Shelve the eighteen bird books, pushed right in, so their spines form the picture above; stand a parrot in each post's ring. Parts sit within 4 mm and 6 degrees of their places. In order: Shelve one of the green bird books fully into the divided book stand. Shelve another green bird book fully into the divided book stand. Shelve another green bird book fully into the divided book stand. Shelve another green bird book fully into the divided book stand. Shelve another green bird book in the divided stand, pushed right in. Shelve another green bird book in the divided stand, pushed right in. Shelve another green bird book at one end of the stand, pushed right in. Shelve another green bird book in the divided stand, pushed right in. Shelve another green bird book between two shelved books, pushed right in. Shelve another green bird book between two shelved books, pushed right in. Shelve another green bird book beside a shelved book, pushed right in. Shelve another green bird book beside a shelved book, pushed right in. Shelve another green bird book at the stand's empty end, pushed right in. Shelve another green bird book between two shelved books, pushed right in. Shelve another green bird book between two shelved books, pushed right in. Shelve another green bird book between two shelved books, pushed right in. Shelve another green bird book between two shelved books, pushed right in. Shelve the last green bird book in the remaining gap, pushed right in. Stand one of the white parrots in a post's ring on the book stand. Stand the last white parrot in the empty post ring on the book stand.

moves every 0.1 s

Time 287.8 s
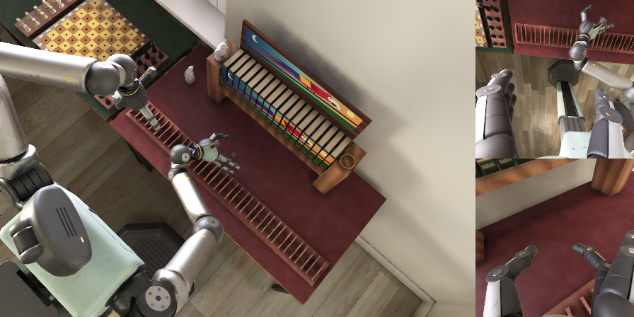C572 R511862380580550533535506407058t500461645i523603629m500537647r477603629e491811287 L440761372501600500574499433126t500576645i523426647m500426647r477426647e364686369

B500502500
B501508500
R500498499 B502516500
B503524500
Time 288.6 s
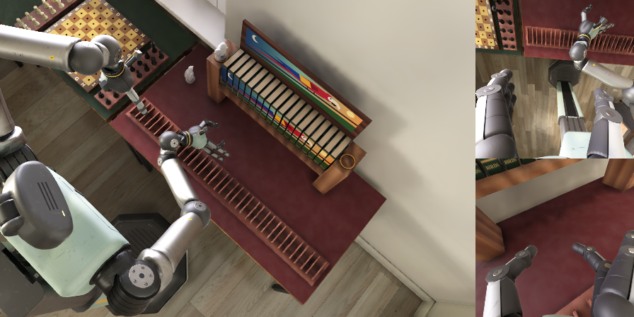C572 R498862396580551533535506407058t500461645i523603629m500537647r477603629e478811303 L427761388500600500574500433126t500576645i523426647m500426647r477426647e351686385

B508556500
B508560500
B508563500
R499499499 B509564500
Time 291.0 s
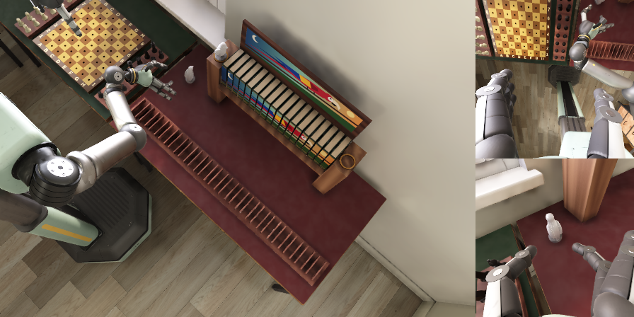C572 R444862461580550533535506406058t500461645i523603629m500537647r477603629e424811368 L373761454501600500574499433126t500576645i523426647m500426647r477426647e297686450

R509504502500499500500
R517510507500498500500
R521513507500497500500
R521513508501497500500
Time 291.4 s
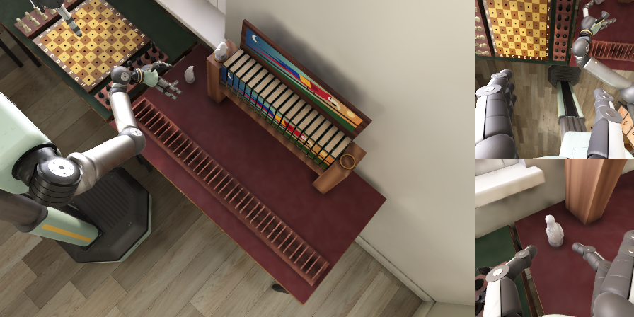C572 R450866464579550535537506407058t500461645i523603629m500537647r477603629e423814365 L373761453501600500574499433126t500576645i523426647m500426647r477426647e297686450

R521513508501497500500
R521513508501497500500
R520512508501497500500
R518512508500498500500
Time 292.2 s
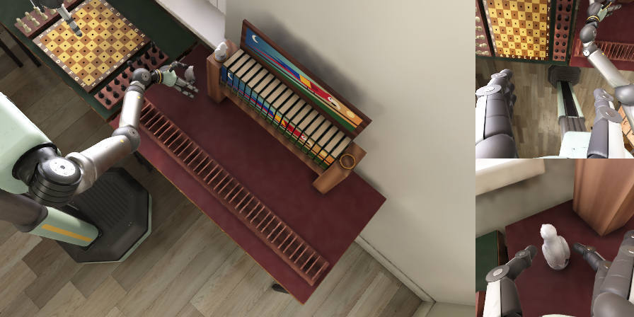C572 R465876471578550539541506409058t500461645i523603629m500537647r477603629e418815368 L373761453501600500574499433126t500576645i523426647m500426647r477426647e297686450

hold
hold
Rt500501500m500498500
Rt500505500m500495500
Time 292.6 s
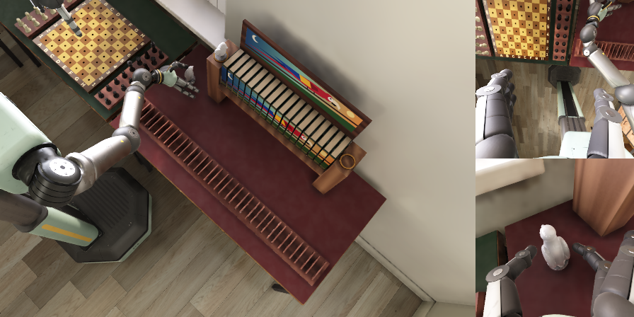C572 R465876471577550539541506409056t500462645i523603629m500536647r477603629e418815368 L373761453501600500574499433126t500576645i523426647m500426647r477426647e297686450

hold
Rt500505500m500495500
Rt500505500m500495500
Rm500495500
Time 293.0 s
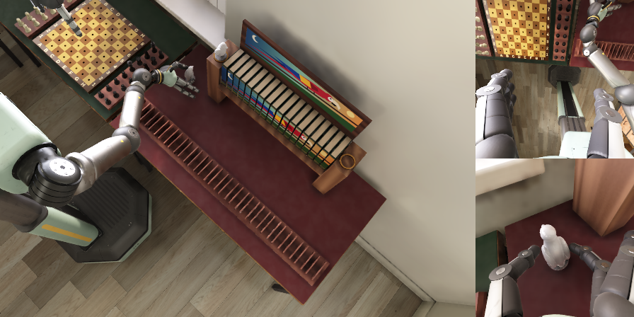C572 R465876471577550539541506409046t500466645i523603629m500531647r477603629e418815368 L373761453501600500574499433126t500576645i523426647m500426647r477426647e297686450

Rt500505500m500495500
Rt500504500m500495500
Rt500505500m500495500
Rt500505500m500495500
Rt500503499m500494498
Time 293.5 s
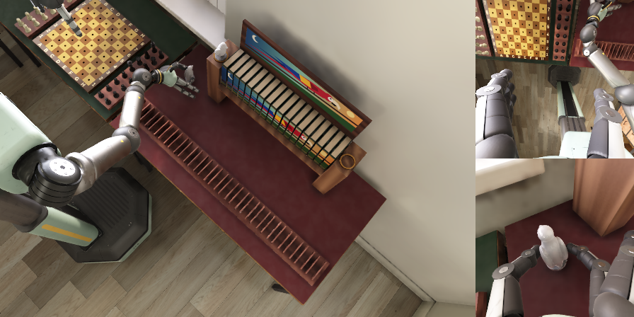C572 R465876471577550539541506409037t500471645i523603629m500526647r477603629e418815367 L373761453501600500574499433126t500576645i523426647m500426647r477426647e297686450

Rt500511497i500497503m500482494r500495504
Rt500518494i500494505m500471488r500494505
Rt500521493i500494505m500469487r500494505
Rt500522493i500494505m500469487r500494505
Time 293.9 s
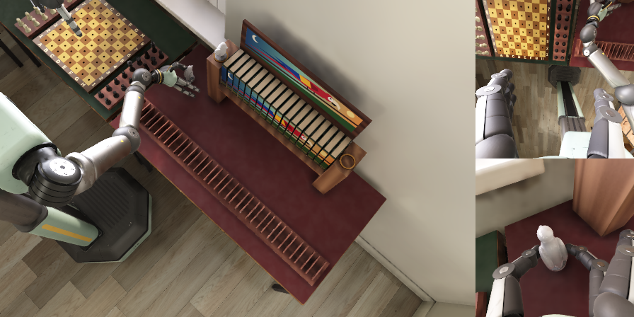C572 R465876471577550539541506409033t500472644i523598633m500523646r477597633e418815367 L373761453501600500574499433126t500576645i523426647m500426647r477426647e297686450

Ri500494505r500494505
Ri500494505r500493505
Ri500494504r500493504
Rr500493504
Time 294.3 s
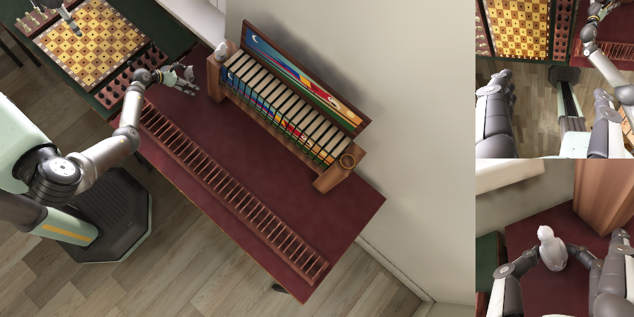C572 R465876471577550539541506409033t500473644i523592638m500523646r477591638e418815367 L373761453501600500574499433126t500576645i523426647m500426647r477426647e297686450

Ri500497502r500493504
Ri500496503r500493504
hold
R499498499i500499501r500496502
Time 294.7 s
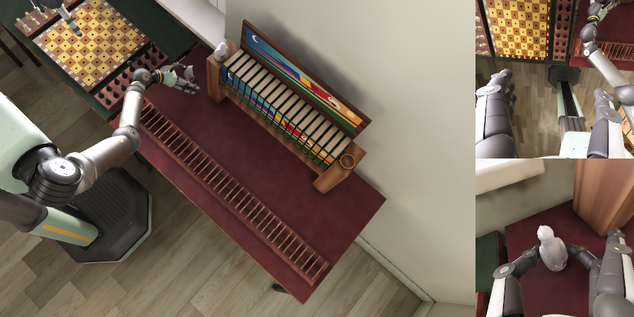C572 R465876471577550539541506409033t500473644i523587641m500523646r477582644e418815367 L373761453501600500574499433126t500576645i523426647m500426647r477426647e297686450

Ri500502499r500497501
hold
hold
R494484491
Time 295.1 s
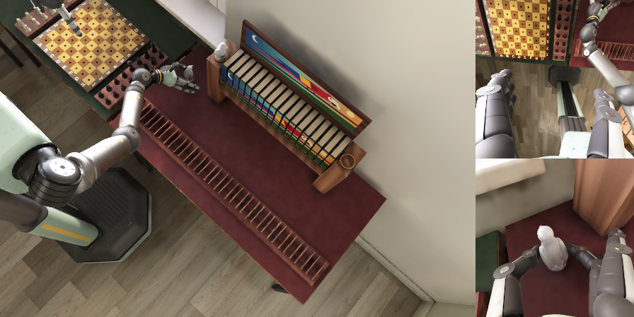C572 R465875471577550539541506409033t500473644i523588640m500523646r477579645e418815368 L373761453501600500574499433126t500576645i523426647m500426647r477426647e297686450

R487470482
R486462476500499500500
R490457473500497500500
R501455472500492500500
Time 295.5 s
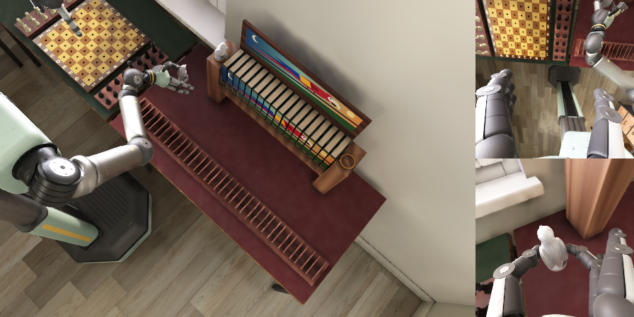C572 R459859461575551542545506411033t500473644i523589640m500523646r477579645e430816358 L373761453501600500574499433126t500576645i523426647m500426647r477426647e297686450

R512455472500488499500
R518453471501486499500e541495447
R519453471501485500500e531499441 L500499498
R518455473501486500500e515506442
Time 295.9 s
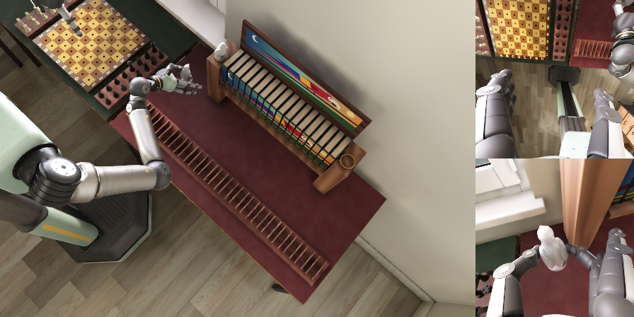C572 R466840450565551557563507423033t500473644i523589640m500523646r477579645e447814336 L373761453501600500574499433126t500576645i523426647m500426647r477426647e297686450

R517456474501487499500e500513446
R514461477500488499500e487518456
R513465479500489499500e476522468
R513468480500490499500e468525484
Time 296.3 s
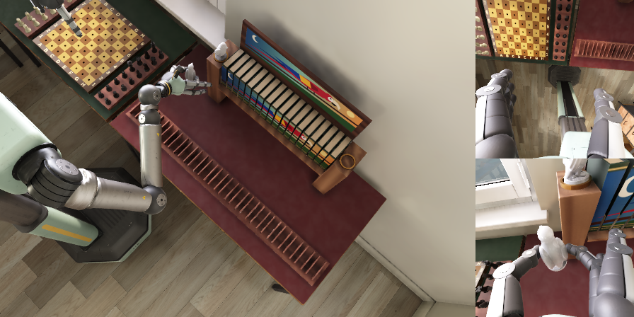C572 R472824440554550568576506435033t500473644i523589640m500523646r477579645e443821316 L373761453501600500574499433126t500576645i523426647m500426647r477426647e297686450

R513471481500491500500e464525499
R512475483500491500500e460523515
R511478483500492500500e461518529
R511479483500492500500e473509537
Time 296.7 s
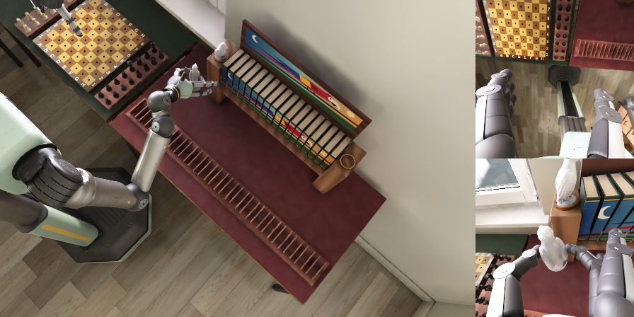C572 R477813433545550574583507445033t500473644i523589640m500523646r477579645e426831321 L373761453500600500574499433126t500576645i523426647m500426647r477426647e297686450

R512479481500491499500e497497533
R514480478500491499500e525486514
R516480476499491500500e544479493
R520479470499490500500e554472472
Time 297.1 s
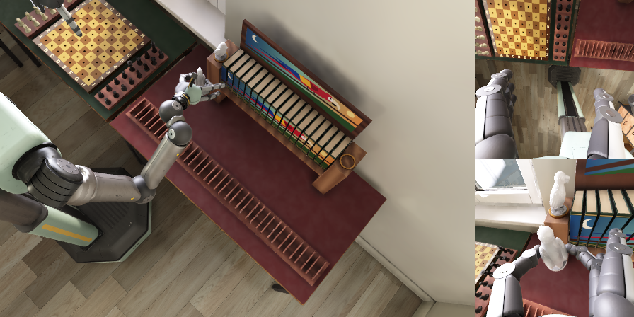C572 R483805424534549580590506457033t500473644i523589640m500523646r477579645e432827326 L373761453501600500574499433126t500576645i523426647m500426647r477426647e297686450

R525479462499488500500e555466451
R529480456500486500500e549461439
R531481454500484500500e540457435
R530483455500485500500e531454439
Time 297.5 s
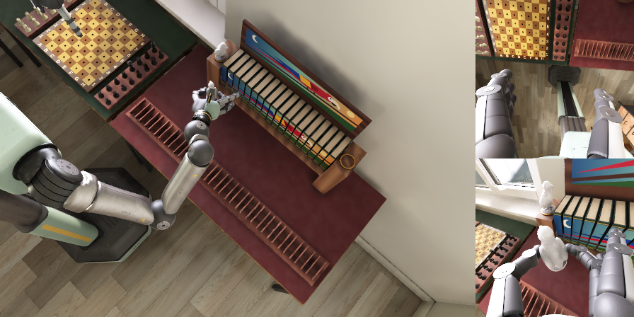C572 R495798406516550585597507477033t500473644i523589640m500523646r477579645e452811302 L373761453501600500574499433126t500576645i523426647m500426647r477426647e297686450

R528484459500486499500e524452446
R524486467500489499500e517456456
R521487475e512461466
R513490485e506474478
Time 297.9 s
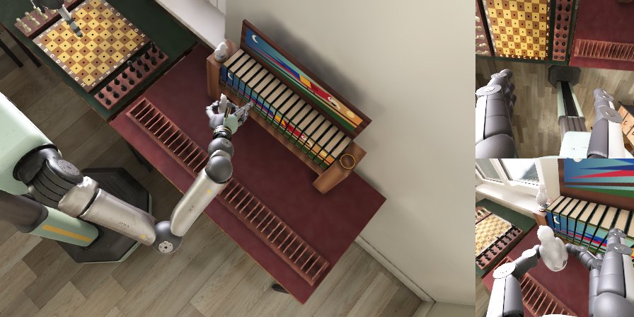C572 R506793392506550586599506489033t500473644i523589640m500524646r477579645e459793282 L373761453500600500574500433126t500576645i523426647m500426647r477426647e297686450

R504494493e502488491
R499498498
hold
hold
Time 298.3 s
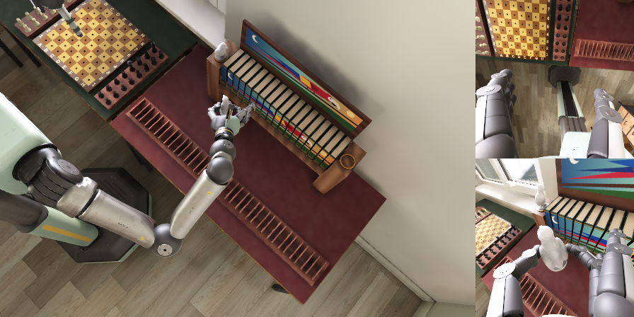C572 R506793392506550586599506489033t500473644i523589640m500524646r477579645e460790279 L373761453500600500574500433126t500576645i523426647m500426647r477426647e297686450

hold
hold
R497499501
hold
hold
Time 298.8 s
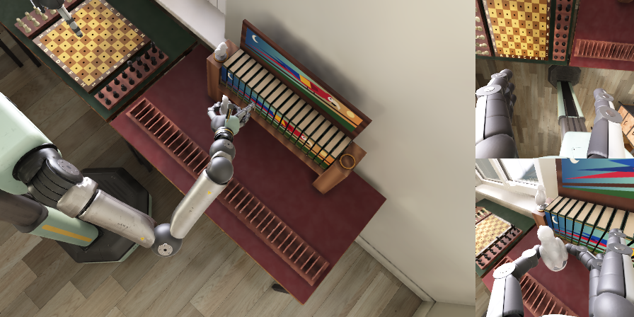C572 R506793392506550586599506489033t500473644i523589640m500524646r477579645e460790279 L373761453500600500574500433126t500576645i523426647m500426647r477426647e297686450

hold
B500498500
B500493500
R498498499 B500485500
B500477500
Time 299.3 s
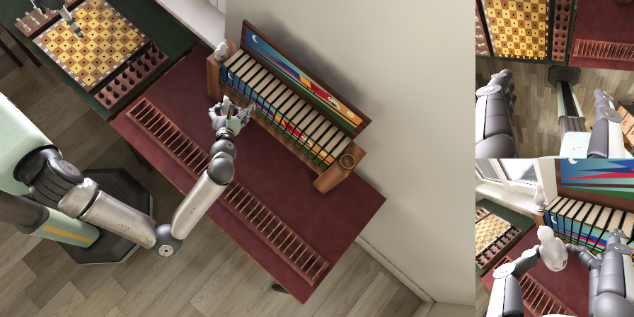C572 R507793391507550586599506489033t500473644i523589640m500523646r477579645e462790277 L374761452501600500574499433126t500576645i523426647m500426647r477426647e299686448

B501469500
B501462500
B500455500
B500450500
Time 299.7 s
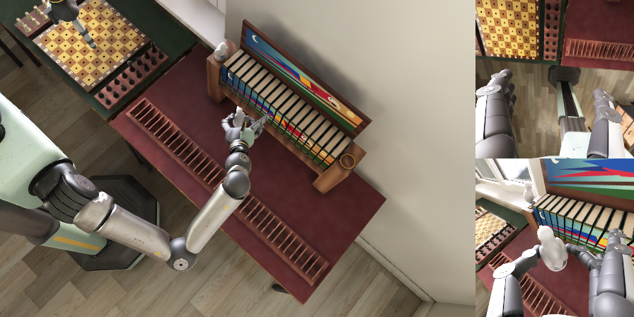C572 R520793379507550586599506489033t500473644i523589640m500523646r477579645e474790266 L387761441501600500574499433126t500576645i523426647m500426647r477426647e312686438

B501446500
B501442500
B500439500
B500437500
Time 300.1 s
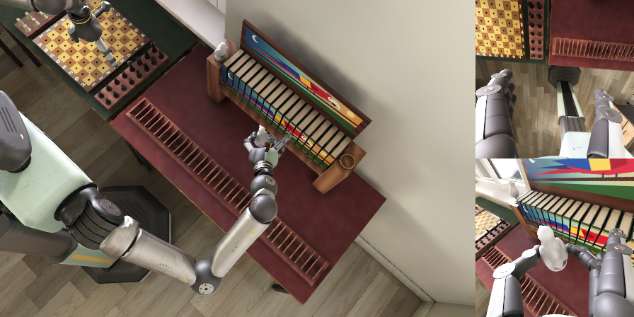C572 R539793362506550586599506489033t500473644i523589640m500523646r477579645e493790250 L406761424501600500574499433126t500576645i523426647m500426647r477426647e330686421

B501436500
B501436499
B500437499
B500441500
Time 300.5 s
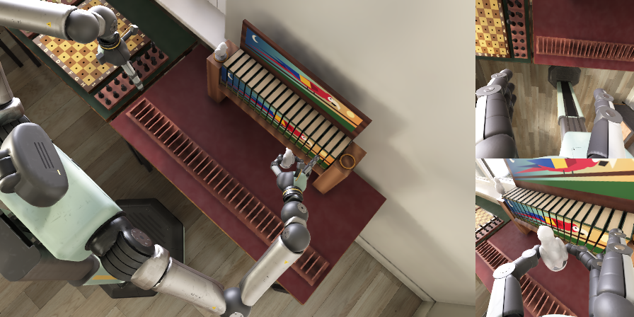C572 R560793343506550586599506489033t500473644i523589640m500524646r477579645e513790231 L428761404500600500574500432126t500576645i523426647m500426647r477426647e351686402

B501442500
B501446500
B501451500
B500458500
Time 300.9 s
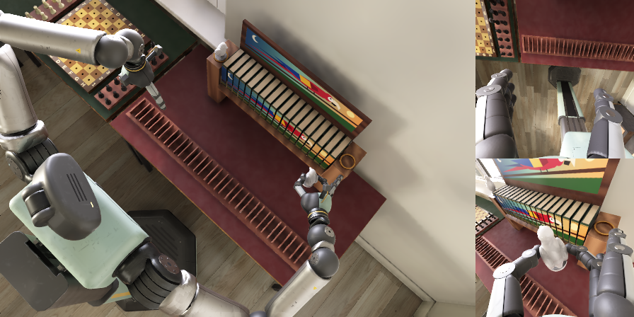C572 R577793327506550586599506489033t500473644i523589640m500524646r477579645e531790215 L445761388500600500574500433126t500576645i523426647m500426647r477426647e368686386

B500464500
B500471500
B501478500
B500486500
